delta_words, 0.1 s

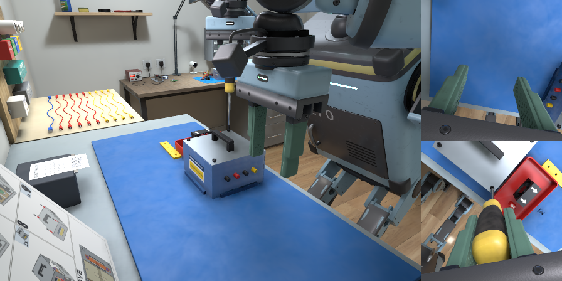R 46 111 671, -1 100 -3, -99 0 15, 29. L 80 166 322, 0 100 0, -48 0 88, 55. Base. Camera 365, 0 40 92, 100 1 0

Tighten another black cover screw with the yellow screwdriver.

R down 5 cw 28 close 29 L right 0 B500500500
